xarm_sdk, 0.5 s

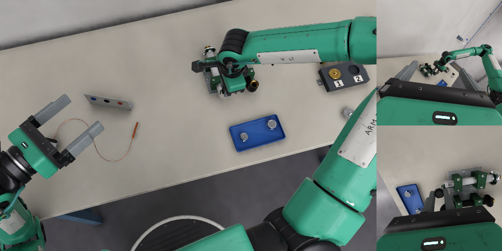R 505 -339 101, 0 1 -100, 99 -11 0, 23. L 446 31 388, 42 -91 -9, -84 -42 36, 110. Camera 153 -76 963, 31 -13 -94, -38 -92 0
right.set_servo_cartesian([504.9, -338.7, 100.9, -180.0, -0.5, 83.6])
right.set_gripper_position(175)
left.set_servo_cartesian([446.0, 31.4, 388.2, 103.5, -68.4, 12.1])
left.set_gripper_position(850)

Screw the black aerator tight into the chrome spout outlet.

right.set_servo_cartesian([504.5, -340.5, 100.8, -180.0, 0.2, 23.2])
right.set_gripper_position(106)
left.set_servo_cartesian([446.0, 31.7, 388.1, 103.4, -68.4, 12.2])
